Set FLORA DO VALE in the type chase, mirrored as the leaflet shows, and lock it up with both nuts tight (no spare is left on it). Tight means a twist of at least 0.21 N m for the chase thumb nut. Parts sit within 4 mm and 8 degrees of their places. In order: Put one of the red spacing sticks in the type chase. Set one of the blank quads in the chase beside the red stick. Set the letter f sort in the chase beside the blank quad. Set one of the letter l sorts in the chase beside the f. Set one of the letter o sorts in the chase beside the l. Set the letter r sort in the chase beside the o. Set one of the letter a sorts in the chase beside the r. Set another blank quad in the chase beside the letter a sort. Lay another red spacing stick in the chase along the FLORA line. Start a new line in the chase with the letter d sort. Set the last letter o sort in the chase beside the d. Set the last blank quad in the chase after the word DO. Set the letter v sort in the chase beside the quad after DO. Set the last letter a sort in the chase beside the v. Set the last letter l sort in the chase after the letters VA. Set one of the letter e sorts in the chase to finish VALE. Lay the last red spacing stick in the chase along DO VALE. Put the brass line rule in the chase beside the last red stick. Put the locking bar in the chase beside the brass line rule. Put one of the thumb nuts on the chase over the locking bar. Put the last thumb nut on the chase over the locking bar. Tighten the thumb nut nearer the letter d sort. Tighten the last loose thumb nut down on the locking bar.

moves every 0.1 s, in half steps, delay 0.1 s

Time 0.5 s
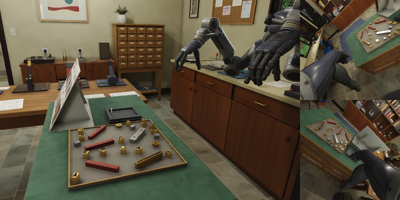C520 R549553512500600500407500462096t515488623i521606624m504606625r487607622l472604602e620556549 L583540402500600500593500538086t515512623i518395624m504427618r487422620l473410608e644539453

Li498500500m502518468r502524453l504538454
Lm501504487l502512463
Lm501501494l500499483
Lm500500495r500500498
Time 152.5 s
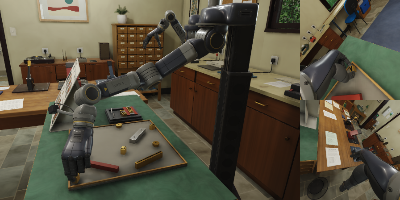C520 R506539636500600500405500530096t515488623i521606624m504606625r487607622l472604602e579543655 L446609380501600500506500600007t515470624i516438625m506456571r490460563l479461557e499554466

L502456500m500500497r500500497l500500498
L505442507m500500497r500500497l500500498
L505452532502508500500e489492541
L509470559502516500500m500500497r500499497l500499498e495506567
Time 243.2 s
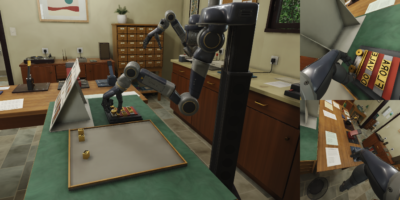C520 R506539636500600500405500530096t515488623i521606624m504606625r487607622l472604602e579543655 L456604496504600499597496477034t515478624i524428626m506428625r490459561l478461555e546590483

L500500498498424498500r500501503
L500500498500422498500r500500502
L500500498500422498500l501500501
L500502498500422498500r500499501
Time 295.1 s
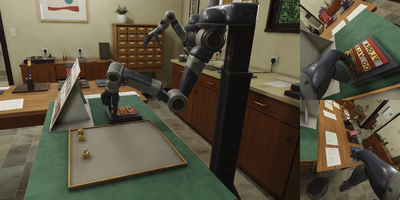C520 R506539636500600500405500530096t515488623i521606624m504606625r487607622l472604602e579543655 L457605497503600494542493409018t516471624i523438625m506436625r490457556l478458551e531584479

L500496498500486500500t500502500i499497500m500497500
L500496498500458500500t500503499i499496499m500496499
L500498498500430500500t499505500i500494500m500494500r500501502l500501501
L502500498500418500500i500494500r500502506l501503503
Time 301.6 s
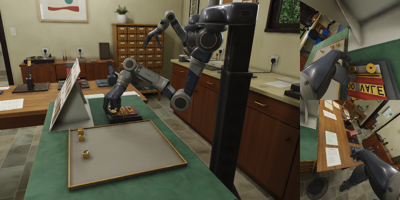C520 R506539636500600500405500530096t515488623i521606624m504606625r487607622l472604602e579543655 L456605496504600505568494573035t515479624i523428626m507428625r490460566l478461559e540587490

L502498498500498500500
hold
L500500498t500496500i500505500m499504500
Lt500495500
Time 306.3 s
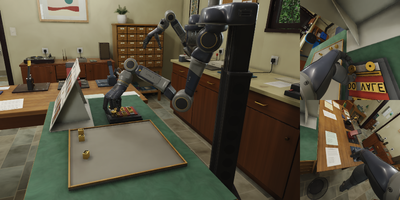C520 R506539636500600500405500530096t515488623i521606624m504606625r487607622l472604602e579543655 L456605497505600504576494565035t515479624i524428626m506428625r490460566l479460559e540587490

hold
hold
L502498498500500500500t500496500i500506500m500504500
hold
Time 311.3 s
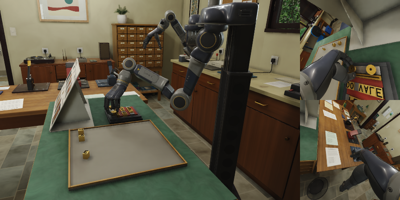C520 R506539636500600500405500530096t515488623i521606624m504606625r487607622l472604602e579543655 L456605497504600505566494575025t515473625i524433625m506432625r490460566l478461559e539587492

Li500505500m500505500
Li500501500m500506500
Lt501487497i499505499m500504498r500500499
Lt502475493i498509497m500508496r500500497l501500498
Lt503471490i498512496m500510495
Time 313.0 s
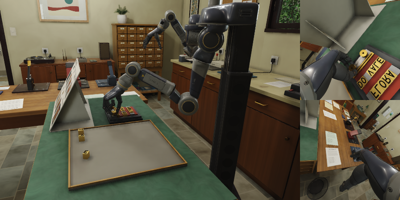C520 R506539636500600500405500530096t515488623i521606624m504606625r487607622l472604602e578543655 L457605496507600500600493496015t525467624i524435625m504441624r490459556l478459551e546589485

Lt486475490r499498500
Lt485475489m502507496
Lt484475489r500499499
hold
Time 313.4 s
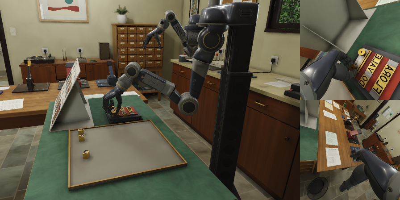C520 R506539636500600500405500530096t515488623i521606624m504606625r487607622l472604602e579543655 L457605496506600499599493487015t524468624i524434626m504441624r490457556l478458551e546589484

Lt490480493i498514496m501505497
L501496506500504500500t495493498i499505499m500502499r500500501
L501496504t501500500i500499500m500499500
Lt500502500i500498500m500498500
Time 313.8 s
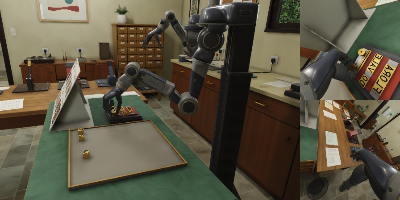C520 R506539636500600500405500530096t515488623i521606624m504606625r487607622l472604602e579543655 L457605496507600499599493487016t524469624i524433626m504441625r490457556l478458551e546589484

Lt500503500i500497500m500496500
Lt499504500i500496500m500494500
L501496504t494508500i500495500m501489500r500501504l500502504
L502490500t493507500i500498499m502489500l500501503
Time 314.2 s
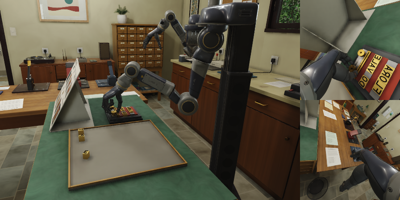C520 R506539636500600500405500530096t515488623i521606624m504606625r487607622l472604602e579543655 L456604496506600499599494485025t525473624i524430626m504436625r490457557l478458551e546589484

L502482498t493504500m502494500r500501503l501502506
L500480500500494500500t495501500m501499500r500502504l500500503
L499482506500484500500r500502504l500500503
L493488523500458500500l500500502
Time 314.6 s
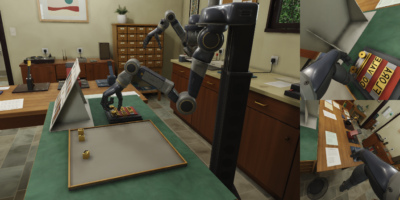C520 R506539636500600500405500530096t515488623i521606624m504606625r487607622l472604602e579543655 L456601497506600499599494489035t516478624i524428625m506428625r490460562l478460557e544589485

L487496540500430500500t499500500r500500502
L485500550500412500500r500500502
L484498552500408500500l501500501
L486498544500422502500
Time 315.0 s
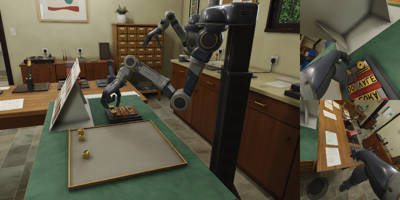C520 R506539636500600500405500530096t515488623i521606624m504606625r487607622l472604602e579543655 L454600505507600502594493534035t515478624i524428625m506428625r490460565l478460558e539587490

L489500532500440502500
L496504516500466500500r500499500l500501501
L502510502
L502518498
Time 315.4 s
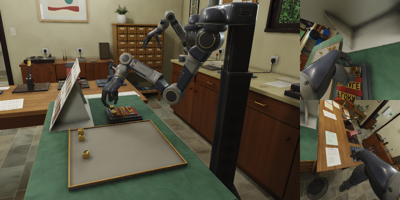C520 R506539636500600500405500530096t515488623i521606624m504606625r487607622l472604602e579543655 L451601513504600504569494572035t515478624i524428625m506428625r490460566l479461559e531582498

L502522498502500500500
L502516498
hold
L500500498
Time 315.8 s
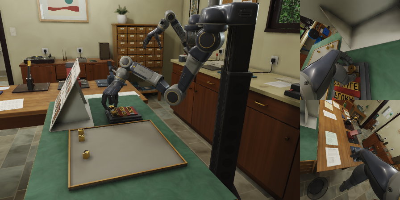C520 R506539636500600500405500530096t515488623i521606624m504606625r487607622l472604602e579543655 L451605513504600505569494572035t515478624i524428625m506428625r490460566l478461560e533583498

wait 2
Lt500496500i500502500m501503500
Li500503500m501504500
Lt500496500
Lt500496500i500503500m500504500
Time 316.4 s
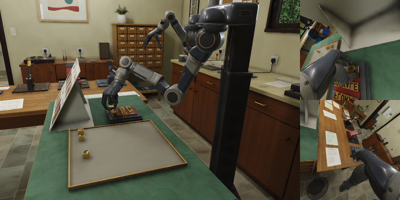C520 R506539636500600500405500530096t515488623i521606624m504606625r487607622l472604602e579543655 L451605512504600505569494572029t515475624i524430625m507431625r490460566l478461560e533583498

Lt500496500i500503500m500504500
Li500503500m500504500
Lt500501500i500503500m500504500
Li500503500m500499500
Li500503500
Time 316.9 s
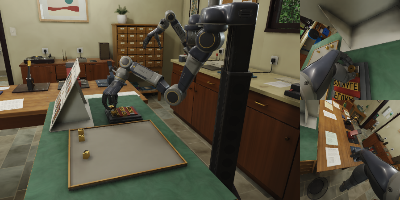C520 R506539636500600500405500530096t515488623i521606624m504606625r487607622l472604602e579543655 L451605512504600505569494572023t515474624i524435625m507435625r490460566l478461560e533583498

Lt500495499i499500500m500502499
Lt501487497i499503499m499506498r500500498l501499498
Lt501487497i499504499m499507498r500500497
L502498498500506500500t501490498m500505499l501500497
L500498498500536500500t501489497i500505498m500505498r500500497l501500497
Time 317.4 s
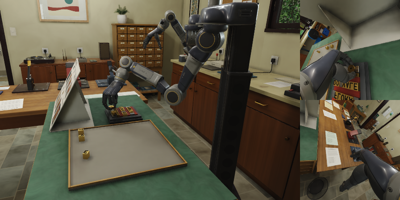C520 R506539636500600500405500530096t515488623i521606624m504606625r487607622l472604602e579543655 L451605513504600505569494572020t515471624i523435625m506436625r490460564l479460558e533583498

L500500500500570500500t500487496i499507498m500506498r500500497
L500498500500584500500l500500498
L500498500502586500500t500486496m500507498r500500497l500500498
L500498500502588500500t500485496i499507498l500500498
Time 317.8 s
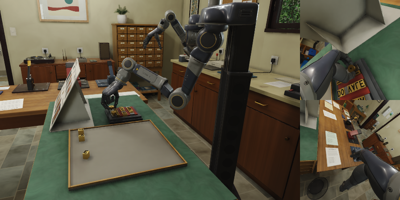C520 R506539636500600500405500530096t515488623i521606624m504606625r487607622l472604602e579543655 L451605513507600502596493528020t515471624i523435625m506436625r490460561l479460555e537586492

L502498498500588502500r500499497l500499498
L502498498500586502500t501483495i499508498m500508497l500499498
L502498500500586500500t501481494i499509498m500509497r500499498l500499498
L502498500500586500500t501480493i499509497m500510496r500499498
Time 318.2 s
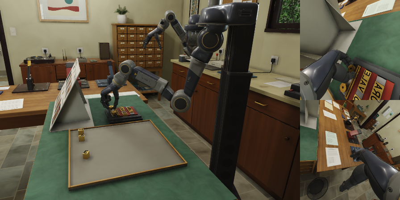C520 R506539636500600500405500530096t515488623i521606624m504606625r487607622l472604602e579543655 L451605513506600497593493463019t515471624i524436625m506437625r490459558l479459552e539587487

L502498500502588500500l500499499
L504498499502588498500r499499499
L504498499500580500500t501482495i498507498m500508497r499498499
L502498498500550500500t501480494i498509498m500510496
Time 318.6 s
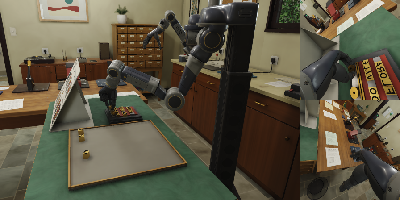C520 R506539636500600500405500530096t515488623i521606624m504606625r487607622l472604602e579543655 L451605513504600494551493414019t515470624i524436625m506437625r490458556l478458551e530584484

Lt500483495i498507498m500508497
Lt499487496i499506498m500506497
L502498498500500500500
Lt500490497i499505499m500505498
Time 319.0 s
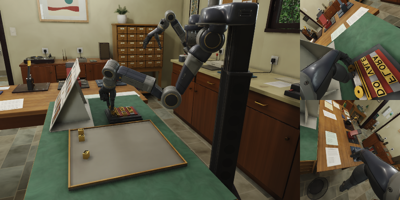C520 R506539636500600500405500530096t515488623i521606624m504606625r487607622l472604602e579543655 L451605513503600494538493408019t515471624i524436625m506436625r490457556l478458551e526582483

L502498498500498500500t500497500i500502500m500502500
L502498498500494500500t500501500i500499500m500500501
L502498498500494500500t500502500i500498500m500498500
L502498498500488500500t501503500i500497500m500497500
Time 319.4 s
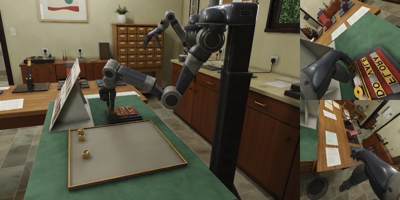C520 R506539636500600500405500530096t515488623i521606624m504606625r487607622l472604602e579543655 L451605513503600494540493409022t515472625i524435625m506435626r490457556l478458551e526582483

L502498498500460500500t501504500i500496500m500496500
L502498498500430500500t500505500i500495500m500494500r500502504l501502502
L500498498500418500500l501503503
L500498498500416502500r500502507l500502505
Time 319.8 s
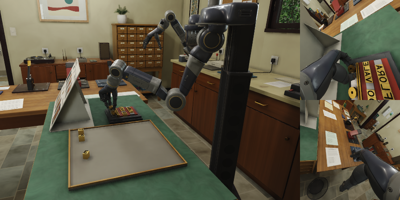C520 R506539636500600500405500530096t515488623i521606624m504606625r487607622l472604602e579543655 L451604513505600495571493430032t515477624i524430625m506430625r490458558l478460552e531584484

L501498496500416502500r500500504
L501500496500416500500r500500502l500500502
L500500498500416500500r500500502l501500502
L502500498500416500500r500500502
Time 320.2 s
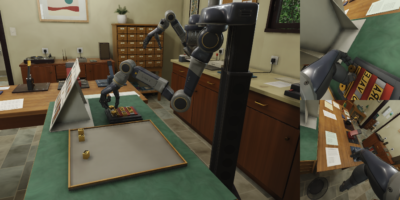C520 R506539636500600500405500530096t515488623i521606624m504606625r487607622l472604602e579543655 L451604513507600499599493486035t515478624i524428625m506428625r490459562l478461556e538587487

L502500498500416500500
L500498498500414500500r500500502l500500502
L500498498500414500500
L502500498500422500500
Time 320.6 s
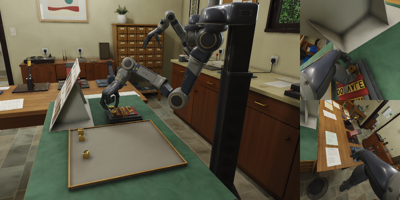C520 R506539636500600500405500530096t515488623i521606624m504606625r487607622l472604602e579543655 L451604513506600503591493541035t515478624i524428625m506428625r490459564l479461558e537586492

L502500498500452500500r500501501
hold
L501500496500498500500
hold
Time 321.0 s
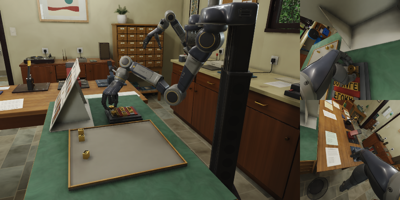C520 R506539636500600500405500530096t515488623i521606624m504606625r487607622l472604602e579543655 L451605513504600505569493572035t515478624i524428625m506428625r490460566l478461559e533583497

Lt500496500i500504500m500504500
Lt500495500m500505500
L502498498t500495500i500504500m500505500
Lt500496500i500504500m500505500
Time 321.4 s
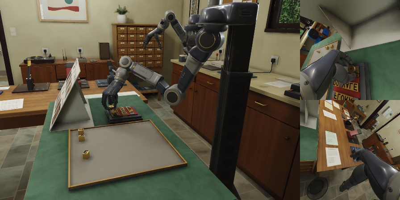C520 R506539636500600500405500530096t515488623i521606624m504606625r487607622l472604602e579543655 L451605513504600505569494572028t515475624i524432625m506432625r490460566l478461559e532583497

Lt500501500i500504500m500505500
Lt500501500i500504500m500505500
Li500505500m500501500
Li500505500
Lt500496499i500501500m500503499
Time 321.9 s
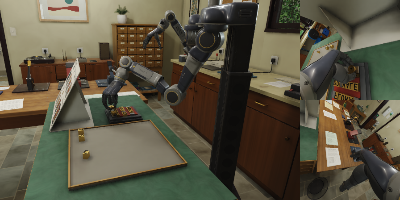C520 R506539636500600500405500530096t515488623i521606624m504606625r487607622l472604602e579543655 L451605513504600505569494572023t515475625i524436625m506436626r490460566l478461559e532583497

Lt501488497i499504498m500507497r500500498l501500498
Lt501481495i498507497m500509496r500500497
Lt501485496m500508497l501499497
L502498498500506500500r500500497
L500500498500536500500r500500497l501499497
L500500498500570500500
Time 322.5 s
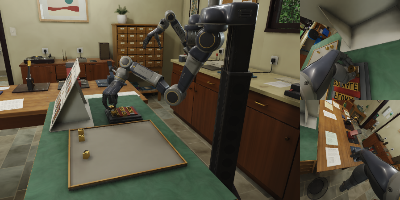C520 R506539636500600500405500530096t515488623i521606624m504606625r487607622l472604602e579543655 L451605513504600505570494572020t516472624i523437625m506437625r490460563l479461557e533583497

L502500498500584500500r500500497l500500498
L502500498500586500500t500486496l500500498
L502500500500586500500t500484496i499508498m500508497r500499497l500500498
L502500500502586500500t500482495i499509497m500509496l500499498
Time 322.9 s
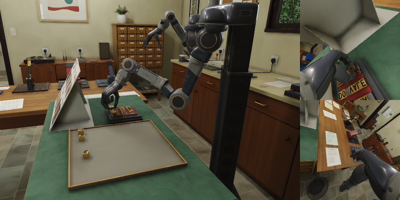C520 R506539636500600500405500530096t515488623i521606624m504606625r487607622l472604602e579543655 L451605513507600501598493520020t516473624i523437625m506438625r490460560l479460554e538587490

L502500498502588500500t500480494i499510497m500510496r500499498
L502500498500588500500t500482495i499509497m499509496r500499498l500499499
L504500499500586500500t500480494i498510497m499510496l500499499
L504500499500586500500i498510497r500499499
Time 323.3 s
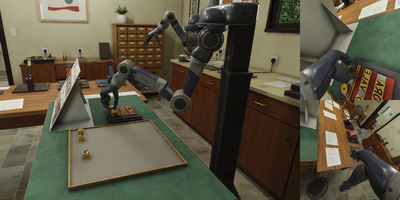C520 R506539636500600500405500530096t515488623i521606624m504606625r487607622l472604602e579543655 L451605513506600497589493455019t516472624i524437625m506438625r490459557l478459552e537587486

L502500498500588500500r499499499e452478493
L503500497502582500500r499498499
L503500497502550500500
hold
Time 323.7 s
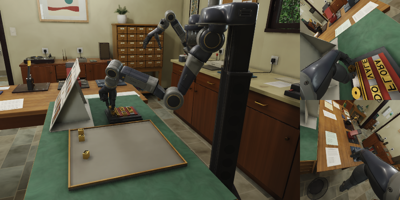C520 R506539636500600500405500530096t515488623i521606624m504606625r487607622l472604602e579543655 L451605513503600494544494411019t516472624i523437625m506438625r490458556l478458551e527582484

hold
L503500497500500500500
hold
Lt499485496i499508498m500507497
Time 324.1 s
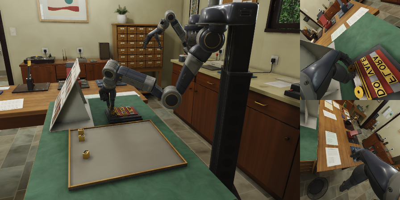C520 R506539636500600500405500530096t515488623i521606624m504606625r487607622l472604602e579543655 L451605513502600494538494408019t516472624i523437625m506438625r490457556l478458551e526582483

L502498498500498500500t500495499i500503499m500503499
L502498498498494500500t500501500i500499500m500499500
L502498498500492500500t500502500i500498500m500498500
L502498498500488500500t500503500i500497500m500497500
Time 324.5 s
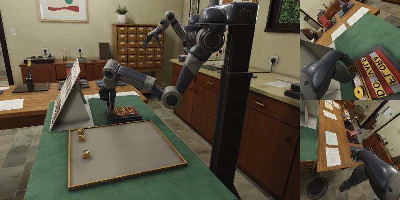C520 R506539636500600500405500530096t515488623i521606624m504606625r487607622l472604602e579543655 L451605513503600494539493408021t516473624i524436625m506437625r490457556l478458551e526582483

L501498496500460500500t500504500i500496500m500496500
L501498496500430500500t500505500i500494500m500492500r500502504l500502504
L502498498500418500500t500503500m500494500r500501503l500501503
L500498498500416500500r500502507l501502506
